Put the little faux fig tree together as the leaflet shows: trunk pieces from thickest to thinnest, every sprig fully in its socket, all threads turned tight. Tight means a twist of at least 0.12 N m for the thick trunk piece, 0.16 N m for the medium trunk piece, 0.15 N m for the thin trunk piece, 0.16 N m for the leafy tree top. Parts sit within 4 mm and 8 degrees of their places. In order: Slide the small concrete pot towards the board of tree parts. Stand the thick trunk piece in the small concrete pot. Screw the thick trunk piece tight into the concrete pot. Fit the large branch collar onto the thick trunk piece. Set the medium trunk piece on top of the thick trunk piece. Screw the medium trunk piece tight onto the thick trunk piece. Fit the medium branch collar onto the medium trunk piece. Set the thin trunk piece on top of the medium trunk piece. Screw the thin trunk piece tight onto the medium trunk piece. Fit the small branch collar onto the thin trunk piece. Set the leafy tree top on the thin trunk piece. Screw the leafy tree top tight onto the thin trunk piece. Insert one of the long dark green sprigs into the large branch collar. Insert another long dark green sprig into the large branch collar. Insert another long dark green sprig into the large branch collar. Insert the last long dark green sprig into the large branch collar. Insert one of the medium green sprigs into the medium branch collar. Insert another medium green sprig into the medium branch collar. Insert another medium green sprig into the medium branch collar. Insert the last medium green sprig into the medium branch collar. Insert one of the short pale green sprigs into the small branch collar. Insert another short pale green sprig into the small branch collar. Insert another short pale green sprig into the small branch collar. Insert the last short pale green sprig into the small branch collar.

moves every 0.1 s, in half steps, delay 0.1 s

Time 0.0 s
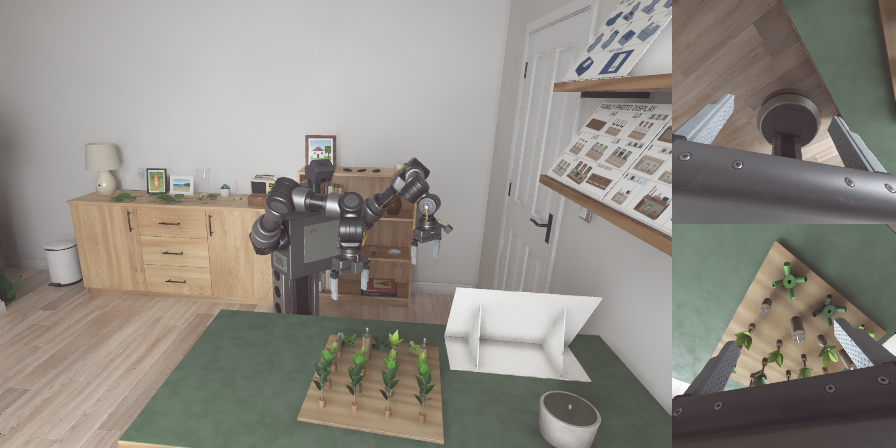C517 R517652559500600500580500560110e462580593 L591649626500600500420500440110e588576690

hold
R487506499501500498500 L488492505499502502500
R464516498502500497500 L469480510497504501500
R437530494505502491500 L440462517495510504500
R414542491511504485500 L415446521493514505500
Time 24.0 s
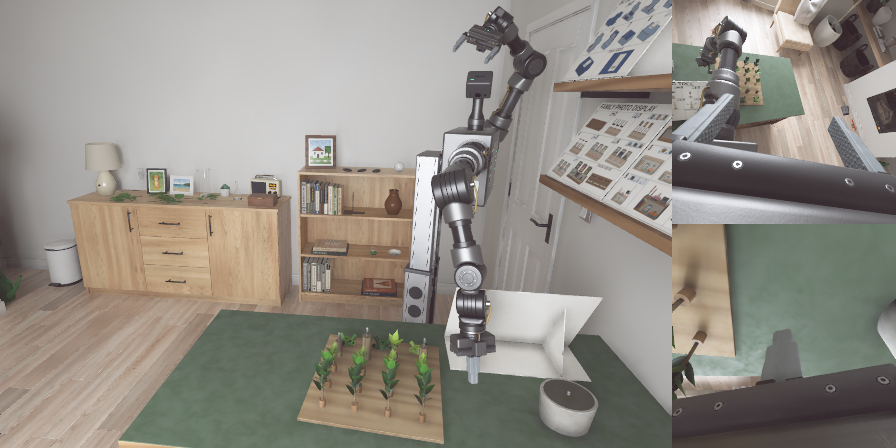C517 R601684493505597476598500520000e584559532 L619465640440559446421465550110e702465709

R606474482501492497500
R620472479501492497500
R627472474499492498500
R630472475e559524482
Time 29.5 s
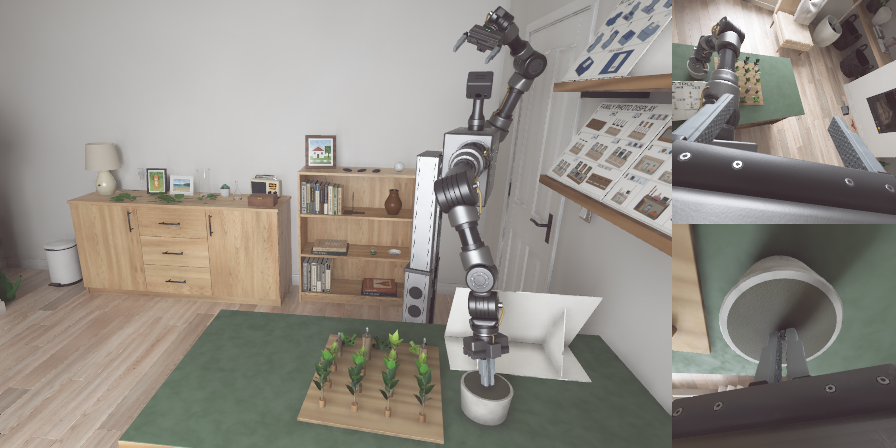C517 R607685492508597476596499527007e586561531 L619465640440559446421465550110e701465709

R459492509
R462492508
R464494507
R474496505
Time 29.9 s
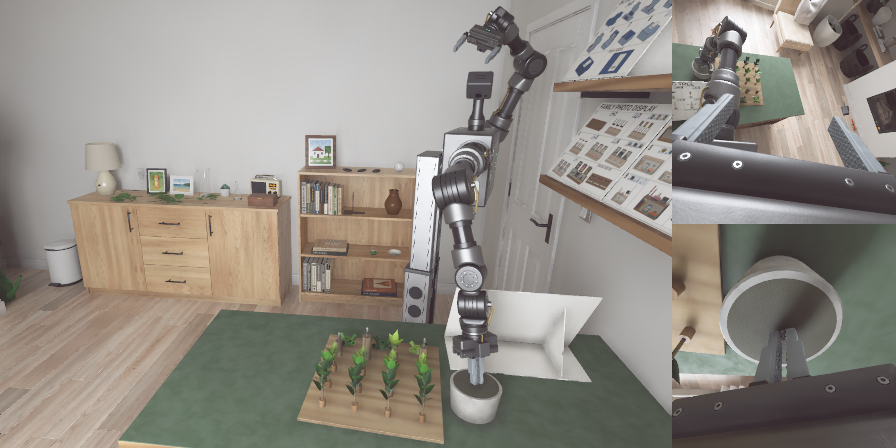C517 R601685493507597476596499527007e584559532 L620465640440559446421465550110e701465709

R489498504
R493498503
hold
hold
R493498503501500502523
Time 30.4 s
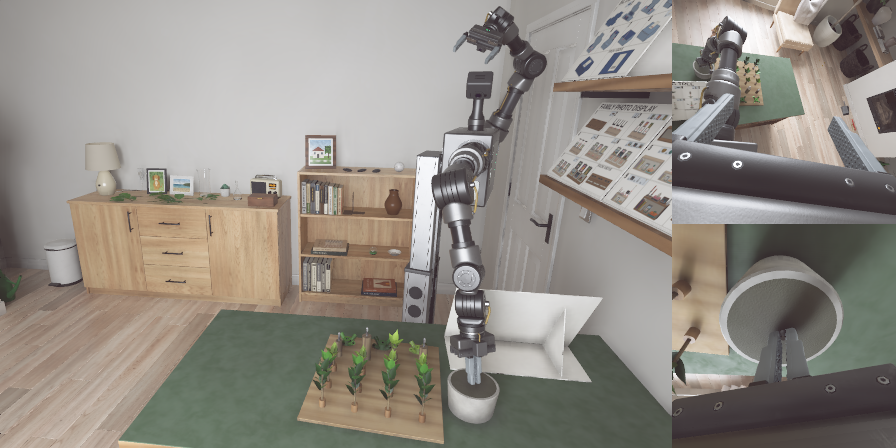C517 R600685493507597476596499527007e584559532 L619465640440559446421465550110e701465709

hold
hold
hold
hold
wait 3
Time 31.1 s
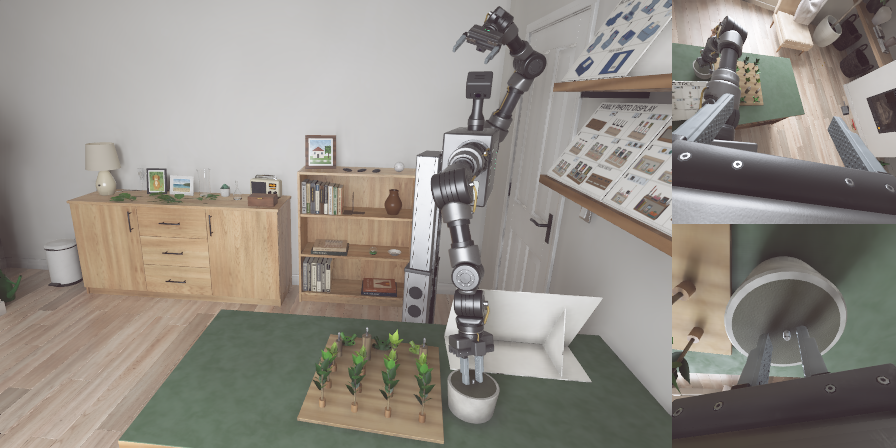C517 R599684493507597476596500527030e584559532 L619465640440559446421465550110e701465709

R502488499
R500468500
R500452500
R501448502e472460510
